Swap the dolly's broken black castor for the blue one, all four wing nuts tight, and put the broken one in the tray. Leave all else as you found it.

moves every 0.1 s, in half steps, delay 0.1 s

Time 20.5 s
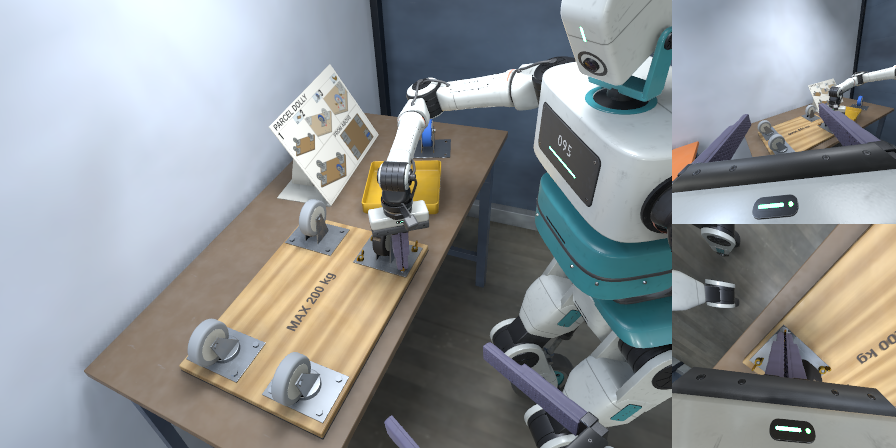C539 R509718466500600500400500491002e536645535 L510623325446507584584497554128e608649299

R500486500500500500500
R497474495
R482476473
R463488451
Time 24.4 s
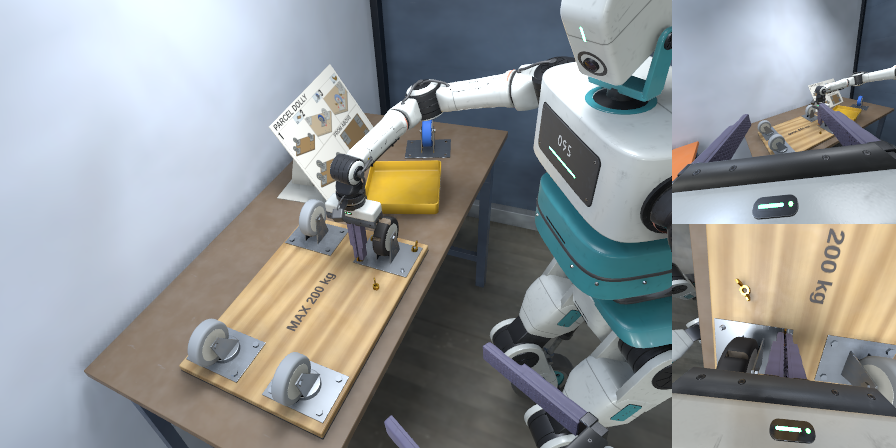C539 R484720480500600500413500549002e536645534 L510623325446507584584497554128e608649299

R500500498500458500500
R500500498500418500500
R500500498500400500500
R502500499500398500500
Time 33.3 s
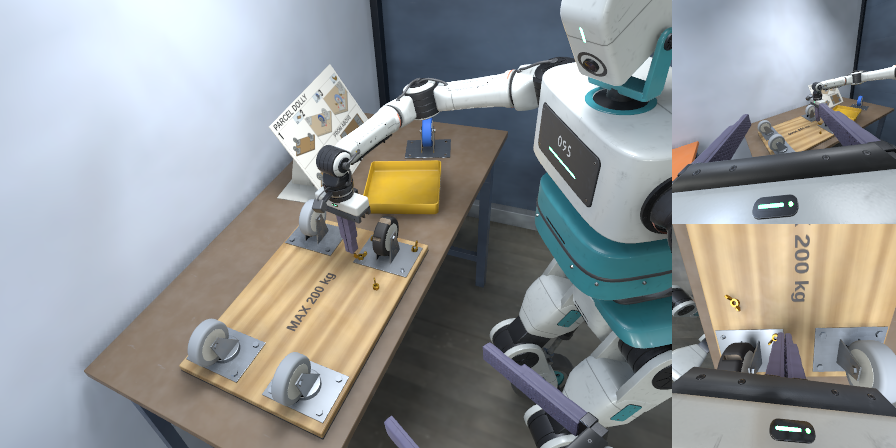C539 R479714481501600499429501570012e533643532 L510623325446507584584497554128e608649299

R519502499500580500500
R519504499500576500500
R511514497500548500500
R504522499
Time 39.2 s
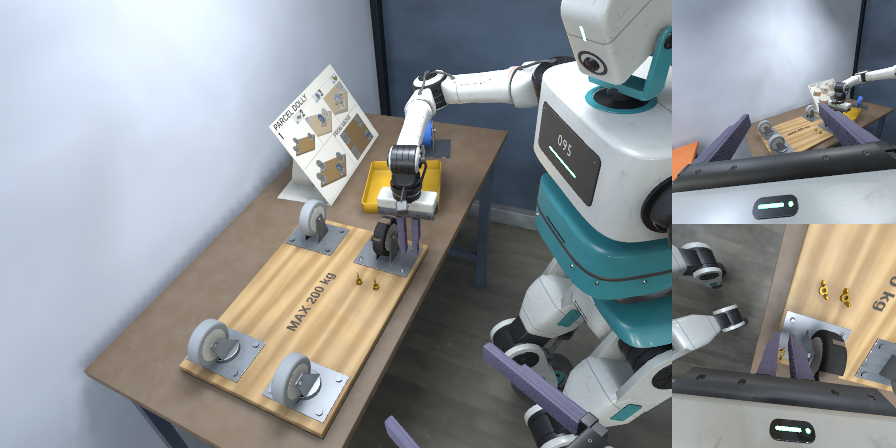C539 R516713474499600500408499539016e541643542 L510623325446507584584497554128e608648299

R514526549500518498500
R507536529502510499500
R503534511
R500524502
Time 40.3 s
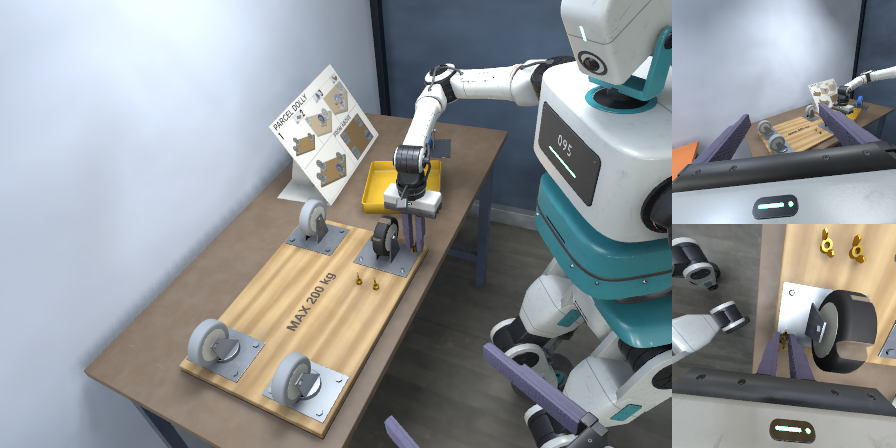C539 R519720483500600501413500549016e550645551 L510623325446507584584497554128e608648299

hold
hold
hold
R502500500498494500500
R502500500498458500500
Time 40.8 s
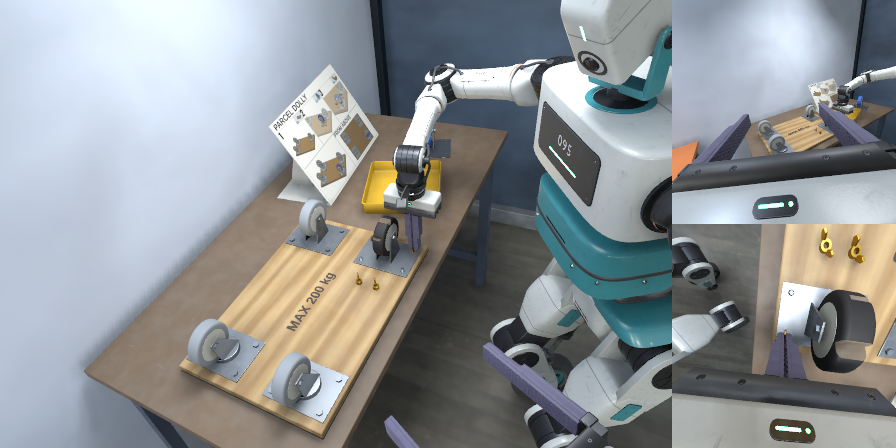C539 R519720483500600501413500549002e550644551 L510623325446507584584497554128e608648299

R502500500500418500500
R502500500500400500500
R502500500498396500500
R502500500500396500500e496484501
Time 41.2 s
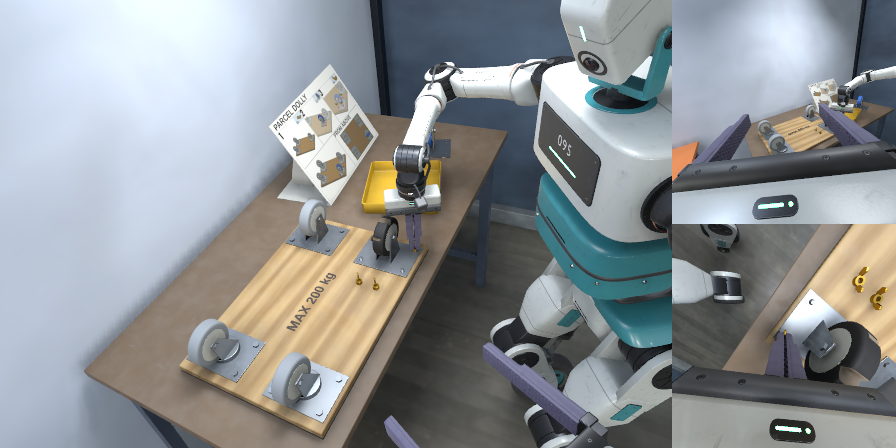C539 R519720483500600500400500492002e550644551 L510623325446507584584497554128e608648299

R502500500500404498500
R502500500500442498500
R504500501500480500500
hold
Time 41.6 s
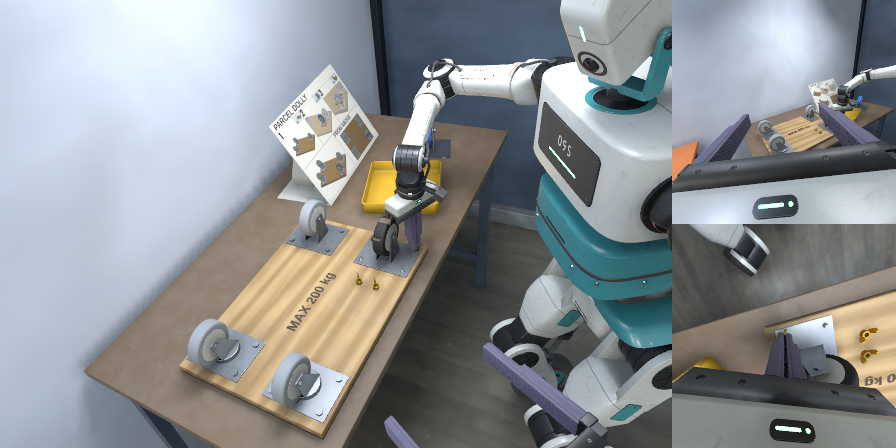C539 R519720483500600500419500441002e549641551 L510623325446507584584497554128e608649299

hold
R500500500500500500500
hold
hold
hold
R500500500500500500510
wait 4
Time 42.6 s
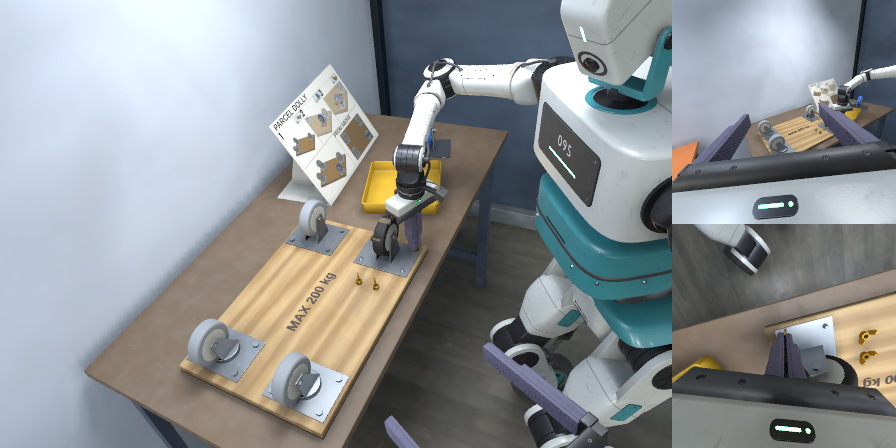C539 R519720483499600500420499440008e549641551 L510623325446507584584497554128e608649299

hold
R500494500
R502478500500502498500
R506472501500518500500
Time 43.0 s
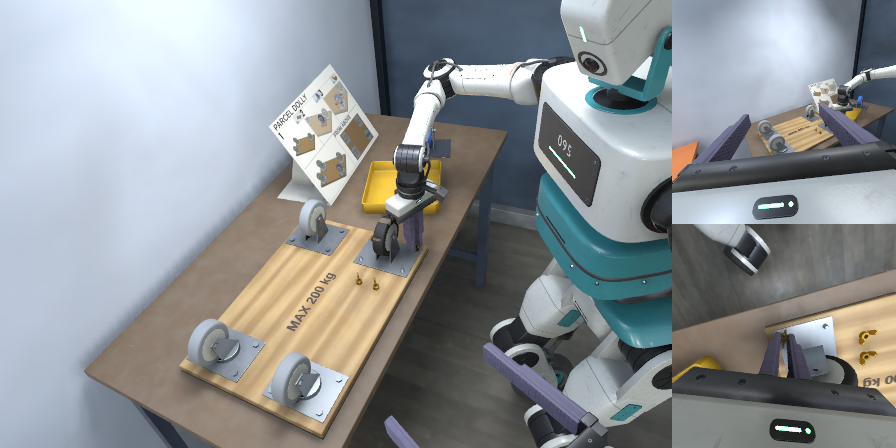C539 R519720483499600500420499440012e549641551 L510623325446507584584497554128e608649299

R511482505501556502500
R515496508501588504500
R516500508501600504500
R516500508499600506500
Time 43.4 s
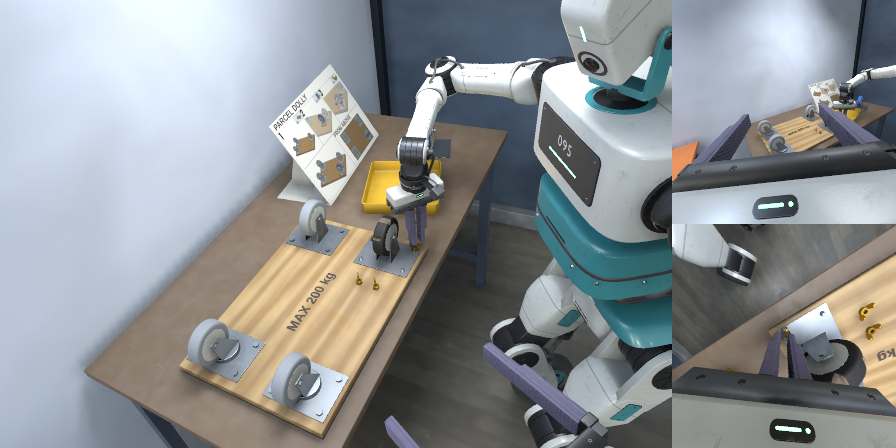C539 R521716484498600501403498474012e550641552 L510623325446507584584497554128e608649299

R517500506499600506500
R515502506499586506500e509504506
R507500504499548504500e503498503
hold
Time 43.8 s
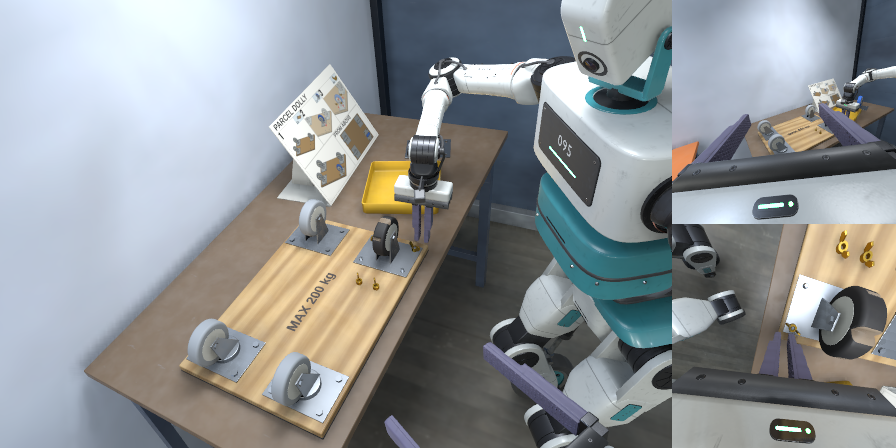C539 R524716486495600503411494544012e553642554 L510623325446507584584497554128e608649299

R500500500
hold
R498506501500500500487
R491522510
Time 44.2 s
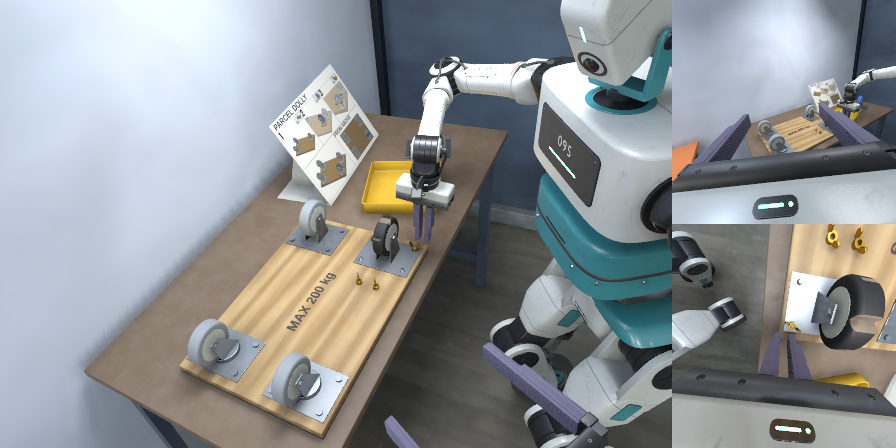C539 R525716486494600503414494550012e553642554 L510623325446507584584497554128e608649299

R482528516
R463516517
R451502506
R452498480
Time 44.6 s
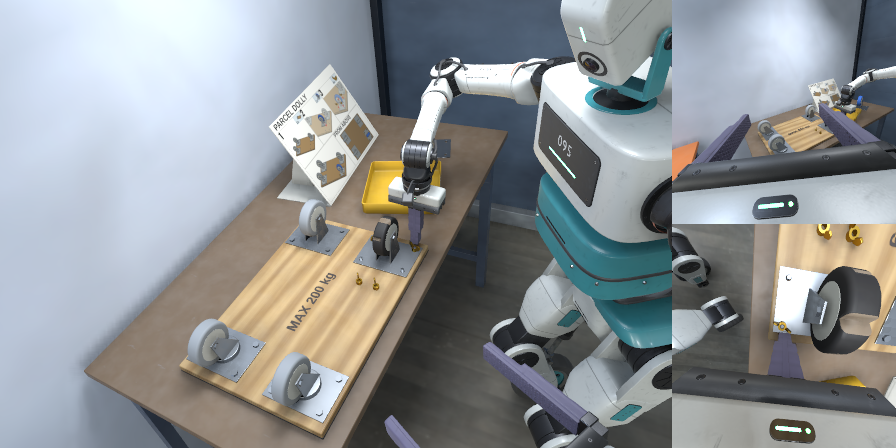C539 R517720489495600503414494550000e553643554 L510623325446507584584497554128e608649299

R465498458
R489498446
R520498447
R544500466
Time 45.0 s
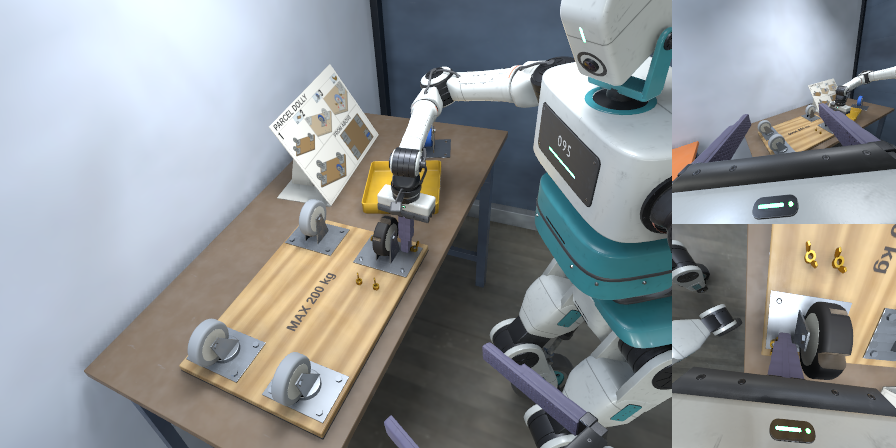C539 R514720480495600503414494550000e547645548 L510623325446507584584497554128e608649299

R557500488
R553500520
R537500542
R511502556
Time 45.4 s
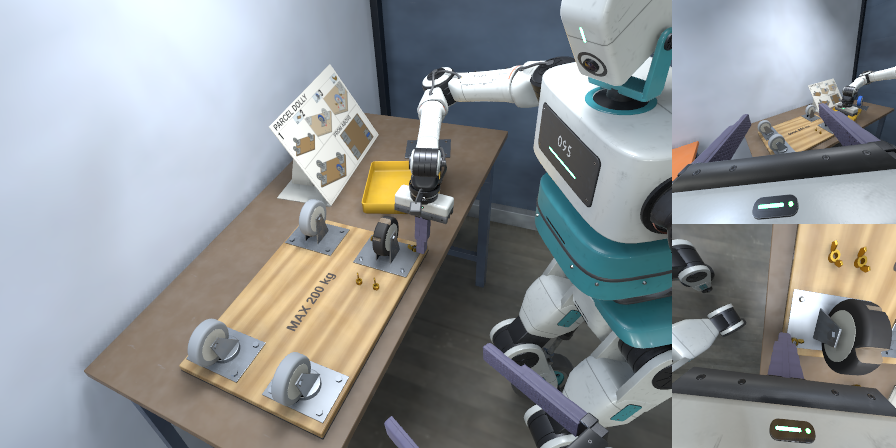C539 R524720480494600503414493550000e548646549 L510623325446507584584497554128e608649299

R481500551500500498500
R457500532
R444500511e484492490
R447498480
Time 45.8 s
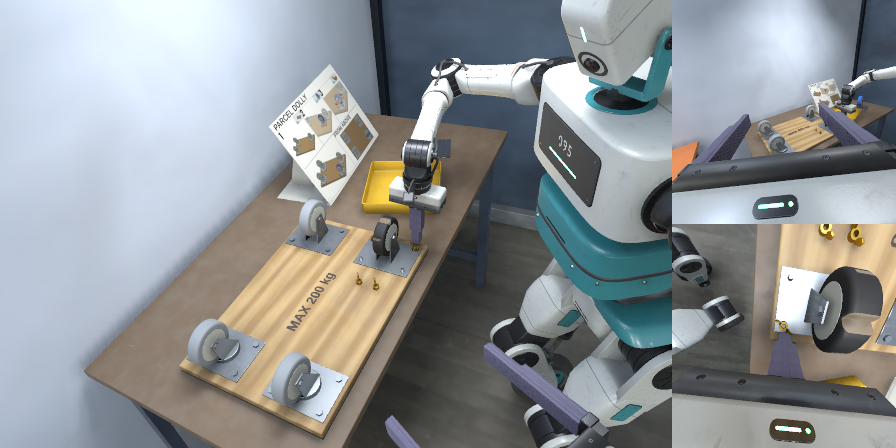C539 R519720489495600503414494550000e554643555 L510623325446507584584497554128e608649299

R466498456
R489498444
R518498447
R543500468
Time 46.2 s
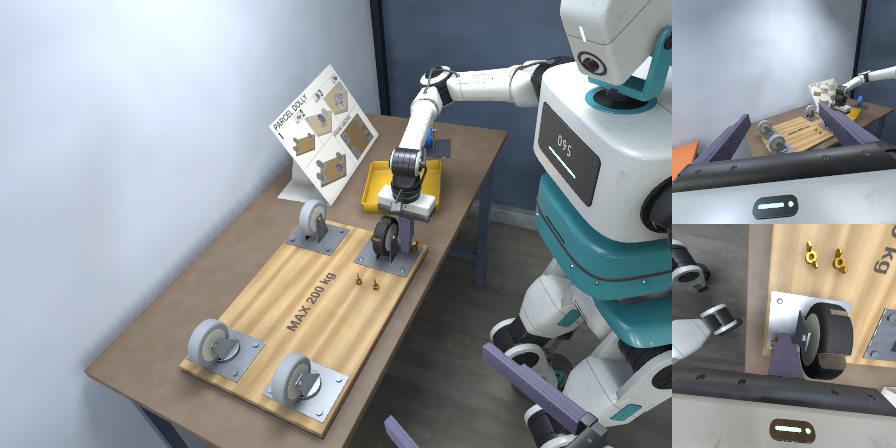C539 R514719479495600504414493550000e545645546 L510623325446507584584497554128e608649299

R559500488
R552500521
R534500544
R509502556
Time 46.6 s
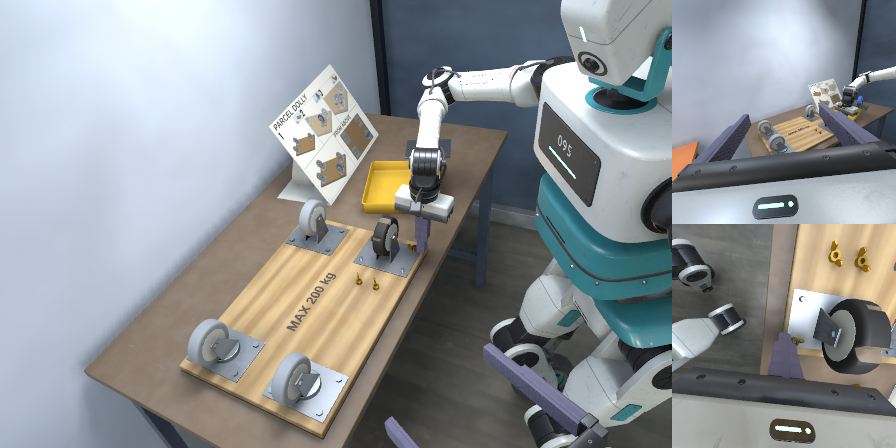C539 R525719482494600503414494550000e550645551 L510623325446507584584497554128e608648299

R479500550
R455500532
R444500511
R448498479
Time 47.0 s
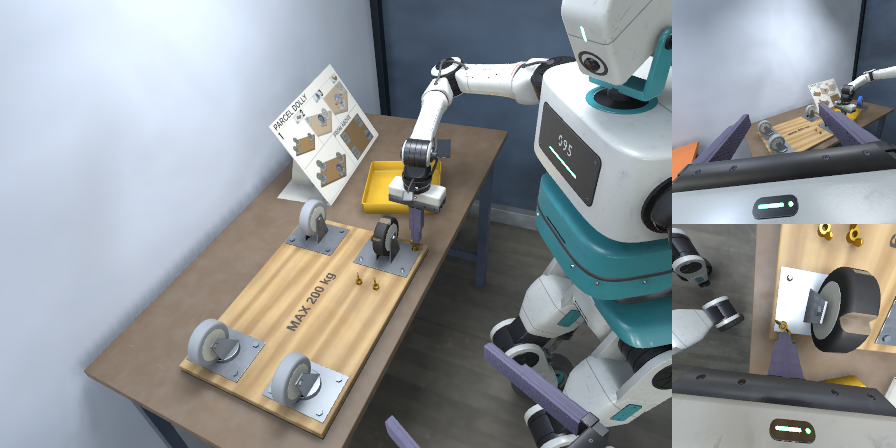C539 R519719489495600503414494550000e554643555 L510623325446507584584497554128e608648299

R466498456
R491498444e461510459
R521498448e472506470
R543498468
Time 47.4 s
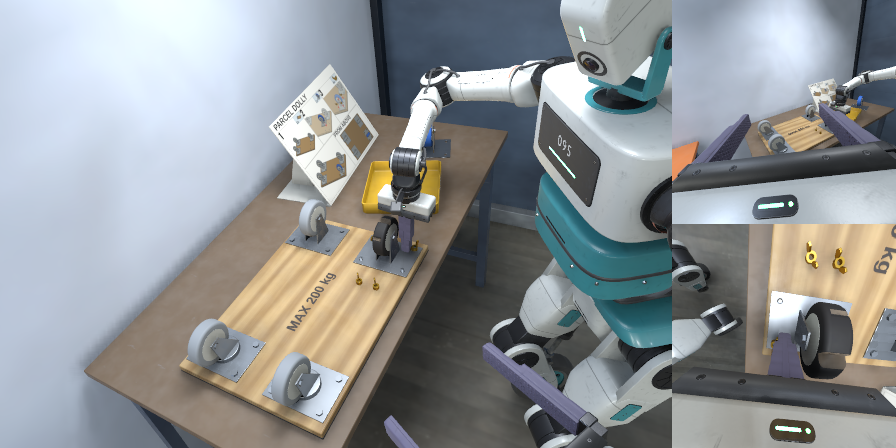C539 R514719480495600504414494550000e546645548 L510623325446507584584497554128e608649299

R556500489
R552500521
R534500544
R509502556
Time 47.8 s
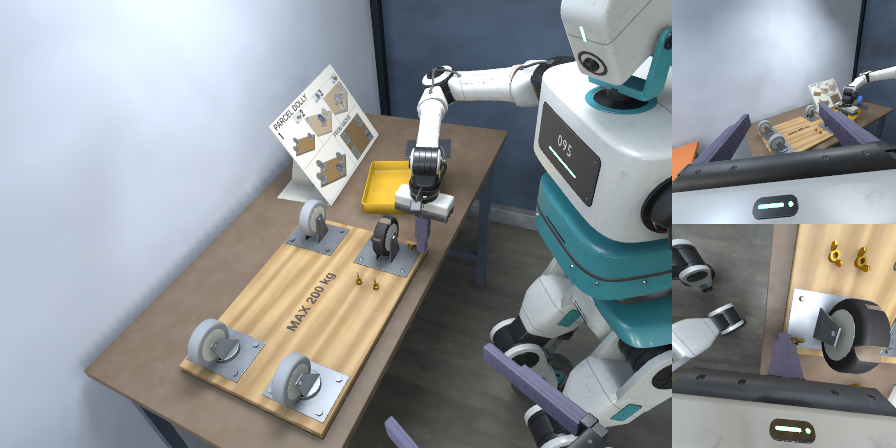C539 R524719480494600503414493550000e548645549 L510623325446507584584497554128e608648299

R477500550
R453500531
R442500508
R450498477
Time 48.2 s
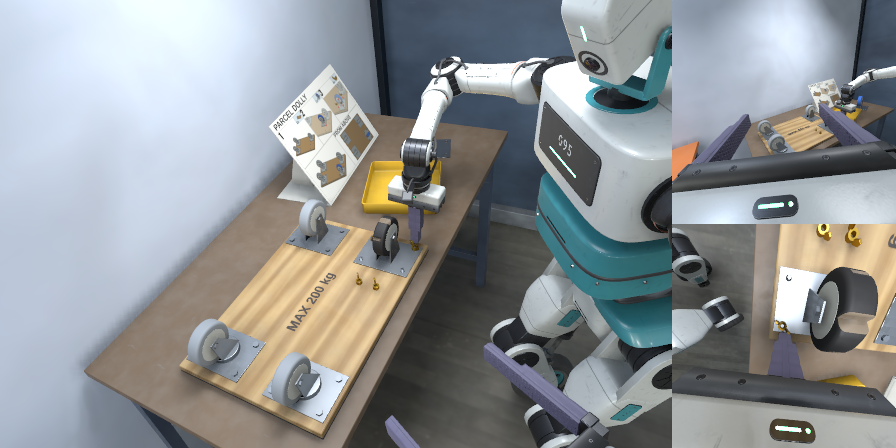C539 R519719489495600503414494550000e554642555 L510623325446507584584497554128e608648299

R468498455
R494498443
R521498450
R545500470
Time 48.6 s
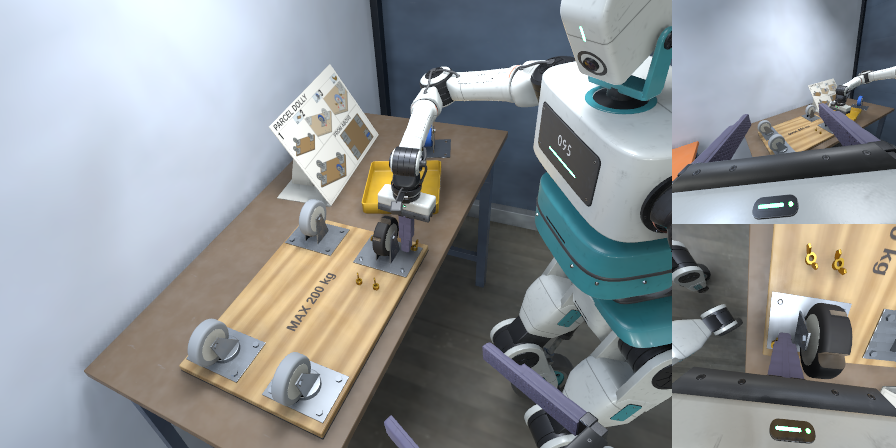C539 R514719480495600504414494550000e546645547 L510623325446507584584497554128e608648299

R558494492
R549476525
R532468537
R514480524
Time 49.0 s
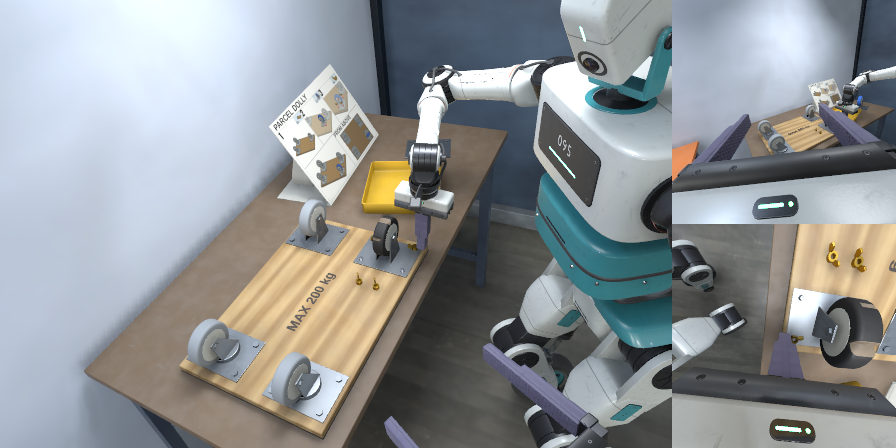C539 R524716481494600503414493550000e548645549 L510623325446507584584497554128e608648299

hold
R500500500
hold
R496500501499516498515e496494499
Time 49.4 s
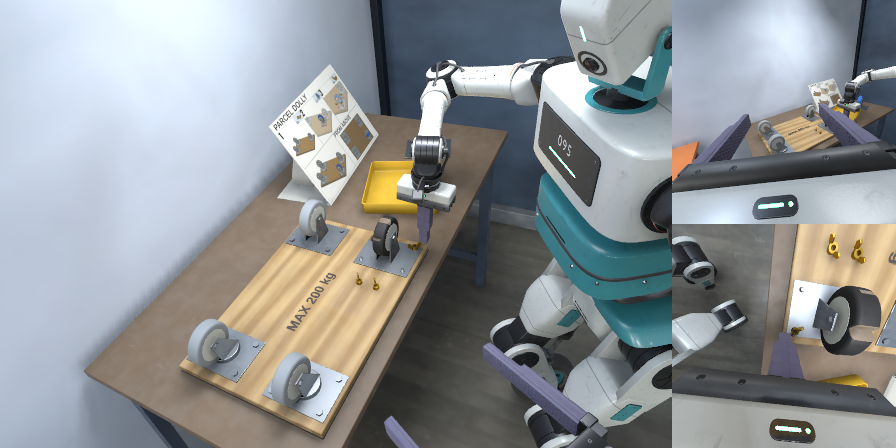C539 R525714482495600503414494550000e551643552 L510623325446507584584497554128e608648299

R485502500494560492500
R475502500492596492500
R472502503495608495500
R477506502499592498500
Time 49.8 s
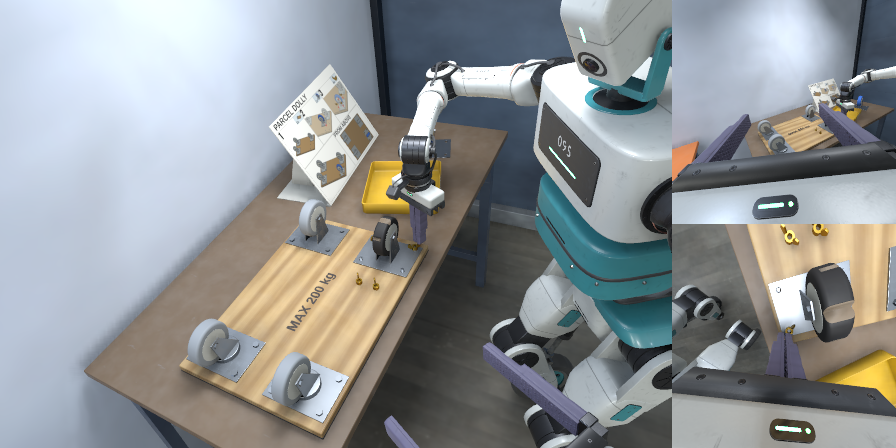C539 R521714483500600500449500586012e550643552 L510623325446507584584497554128e608649299

R487518501500550500500
R496524501
R500520500
R500512500
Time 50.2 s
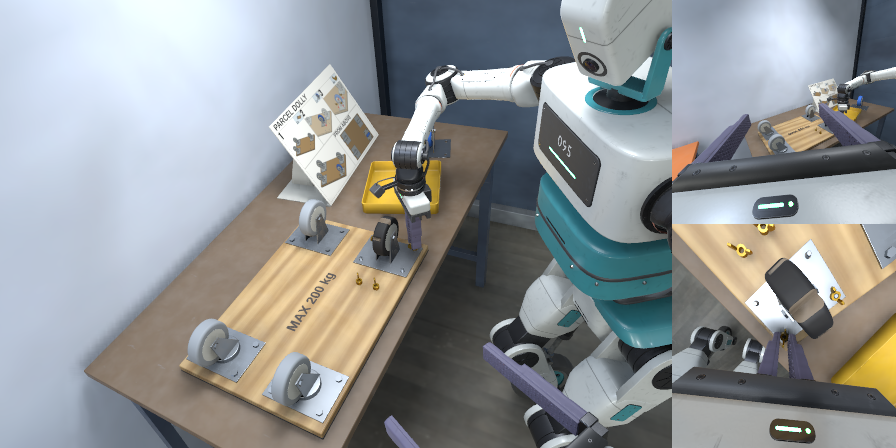C539 R519718483501600500479500598015e550645551 L510623325446507584584497554128e608649299

hold
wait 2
R500500500500500500485
hold
hold
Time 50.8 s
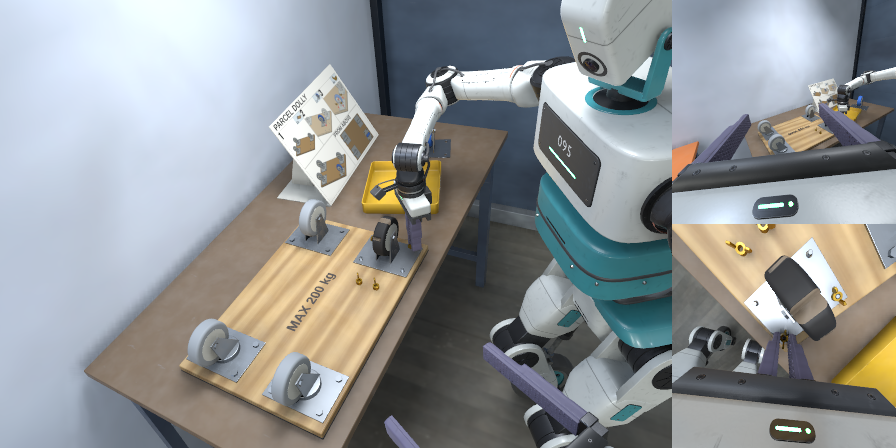C539 R519719483500600500479500598008e550646551 L510623325446507584584497554128e608649299

hold
R500500500500484500500
R500500500500448500500
R500498500500418500500e496486501
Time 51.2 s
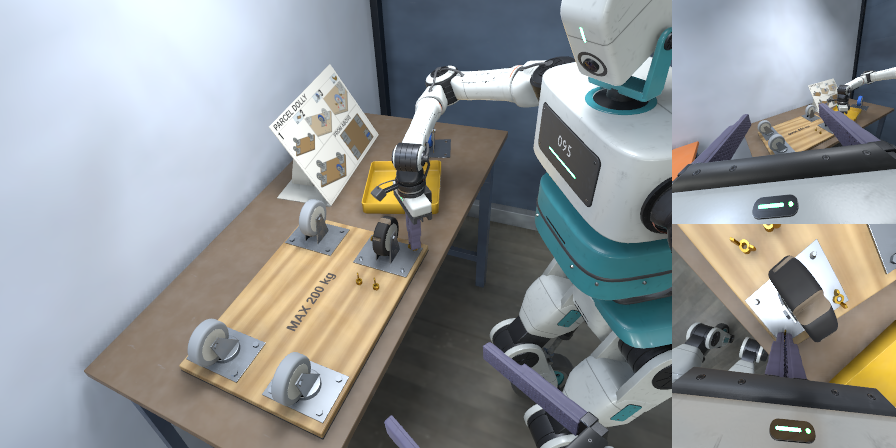C539 R519719483500600500462500592002e550646551 L510623325446507584584497554128e608649299

R500498500500406500500
R500498500500404502500
R500496500500404502500
R500496500500404500500
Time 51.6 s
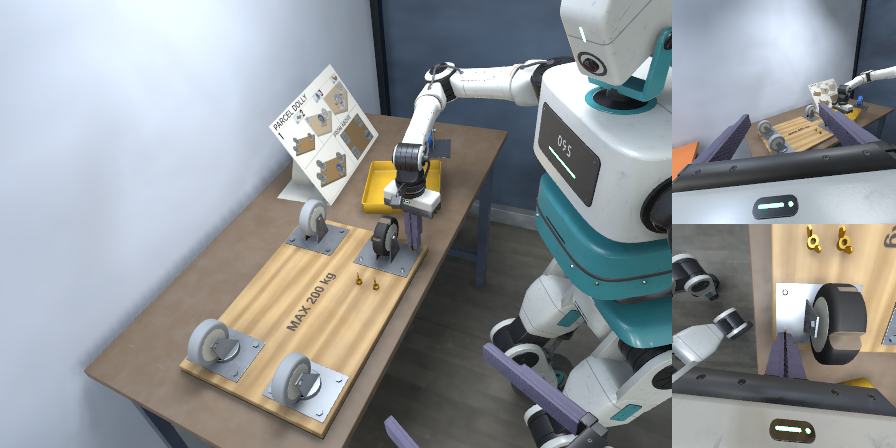C539 R519719483500600500410500544002e550643551 L510623325446507584584497554128e608649299

R502496500500404500500
R500498500500420500500
R500498500500458500500
R500498500500488500500
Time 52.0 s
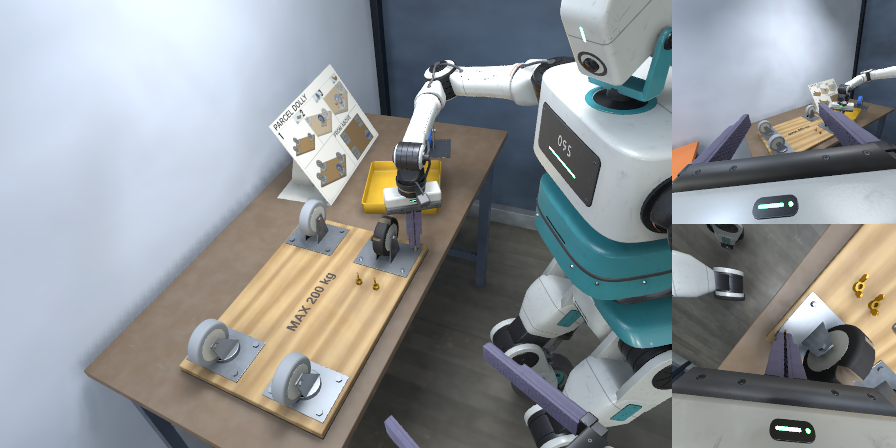C539 R519718483500600500400500492002e549642551 L510623325446507584584497554128e608649299

hold
hold
R500486500
R499474496
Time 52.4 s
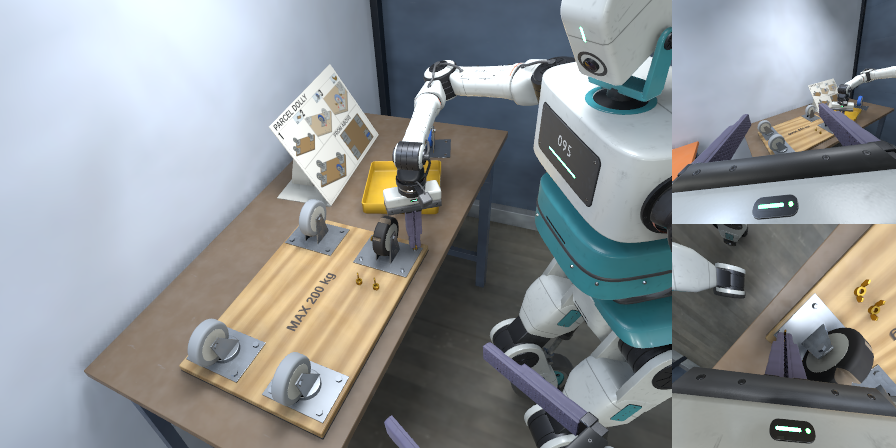C539 R519718483500600500400500491002e549642551 L510623325446507584584497554128e608649299

R490476465e470490474
R480486431
R466494413
R457498409
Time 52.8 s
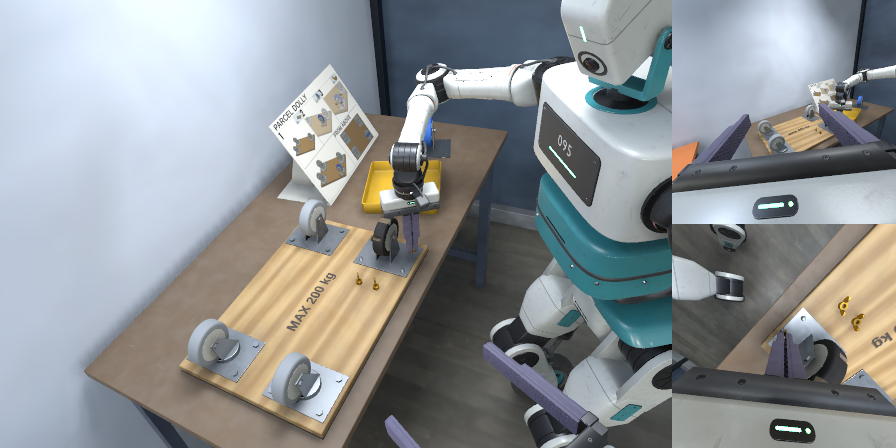C539 R516714473500600500400500491002e543641545 L510623325446507584584497554128e608648299

R451498409
R450504413
R458518430
R469532451
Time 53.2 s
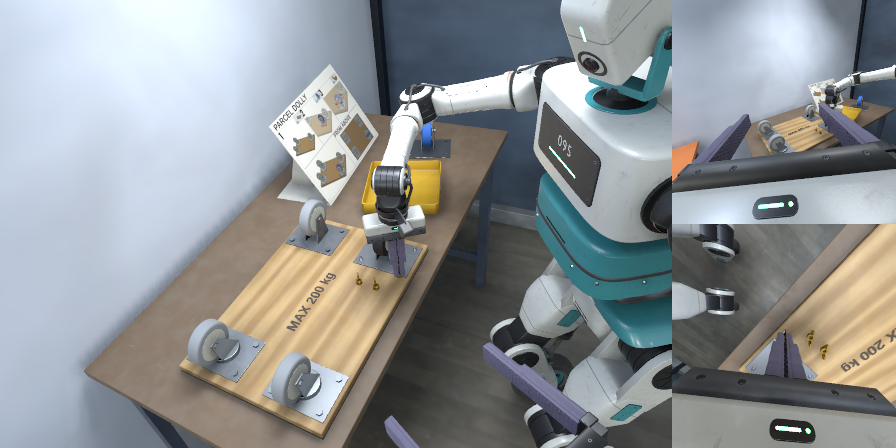C539 R505714454501600501400501491002e531644526 L510623325446507584584497554128e608649299

R484536475
R496532493
R498518500
R500506502
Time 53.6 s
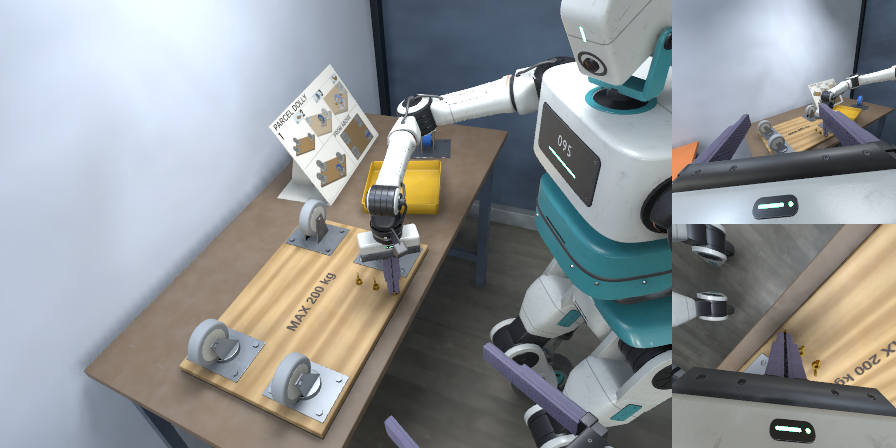C539 R502721449500600500400500491002e528647519 L510623325446507584584497554128e608649299

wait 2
R502500500500500500514
hold
R500500500
hold
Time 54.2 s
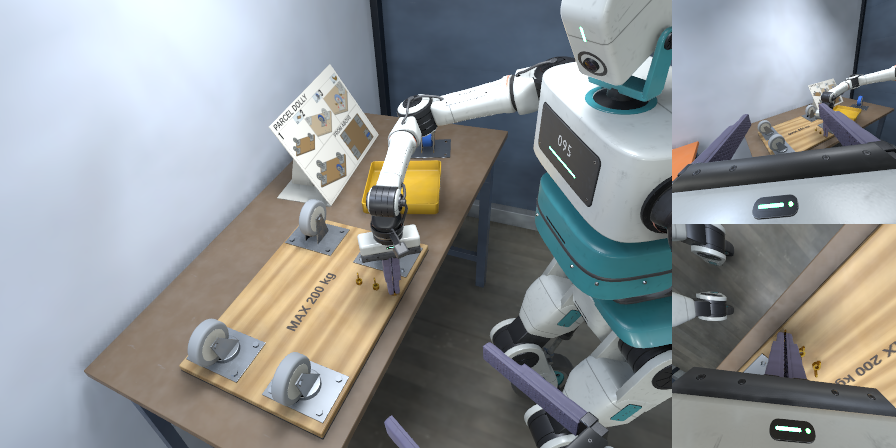C539 R502721449500600500400500491008e529647519 L510623325446507584584497554128e608649299

R500498500
R500484500
R495472503
R475472518500510498500
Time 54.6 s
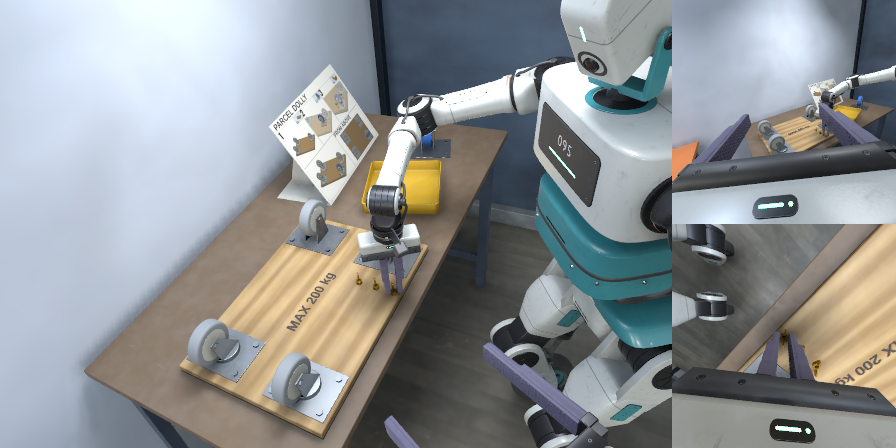C539 R502720449500600500400500491016e529647519 L510623325446507584584497554128e608649299

R449480537500518498500
R434482549500522500500
R429484554500526500500
R433486561500528500500
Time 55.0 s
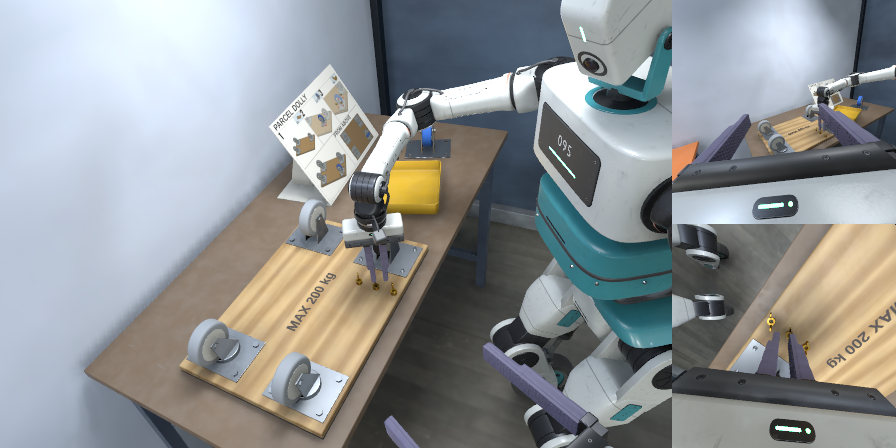C539 R492715457500600500400500502016e529644522 L510623325446507584584497554128e608649299

R442490568500526502500
R465496580500526502500
R493500587500528500500
R517502587500528500500
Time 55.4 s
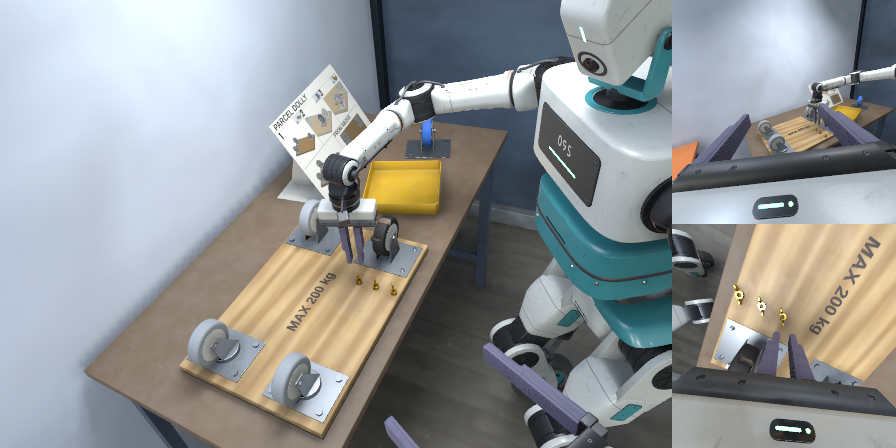C539 R481713472500600500403500522016e531642528 L510623325446507584584497554128e608649299

R533500583502526500500
R544498577502524500500
R551502569500524500500
R541518550500518498500
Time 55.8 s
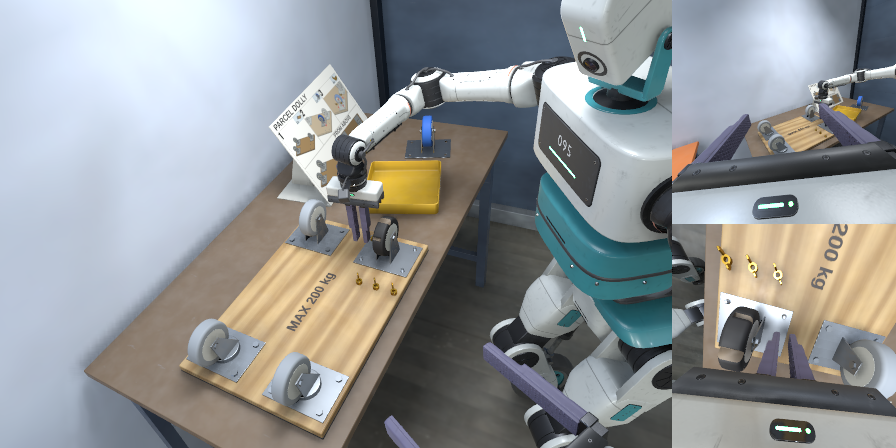C539 R487713490500600500409500542016e541641543 L510623325446507584584497554128e608649299

R524534529500510498500
R512536511
R503528503500502500500
R502516500
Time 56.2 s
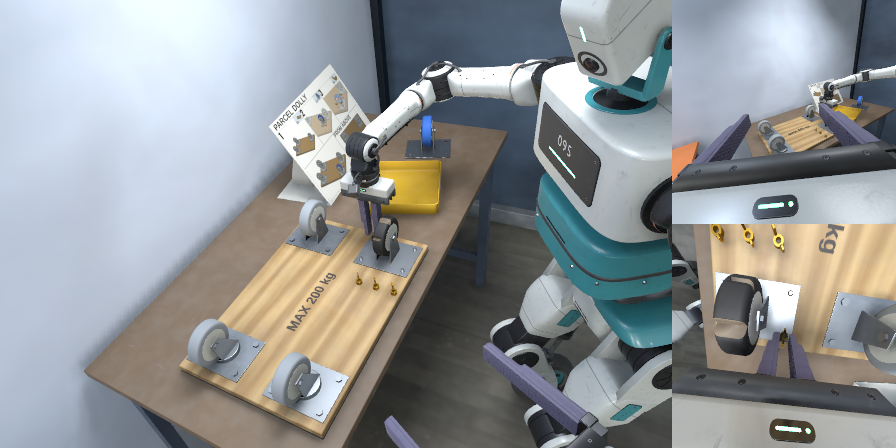C539 R494718497500600500413500550016e547642549 L510623325446507584584497554128e608649299

hold
hold
R500500500500500500483
hold
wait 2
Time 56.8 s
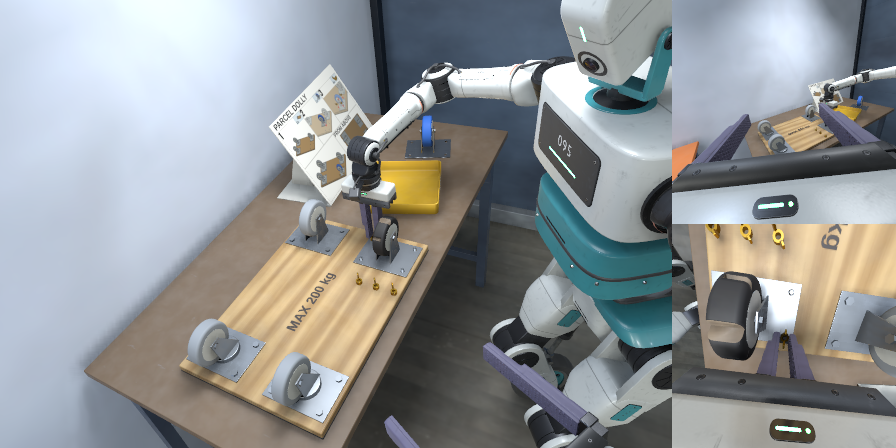C539 R494720498500600500414500551016e547643549 L510623325446507584584497554128e608649299

hold
hold
R500500498500492500500
R500500500500456500500
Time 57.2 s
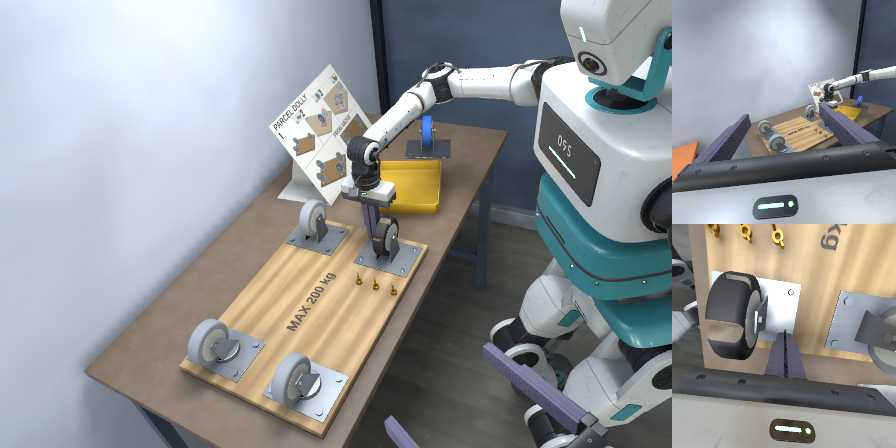C539 R494720498500600500413500550002e547643549 L510623325446507584584497554128e608649299

R500500500500420500500
R500500500500402500500
R502500499500398500500
R502500499500396500500e496490499
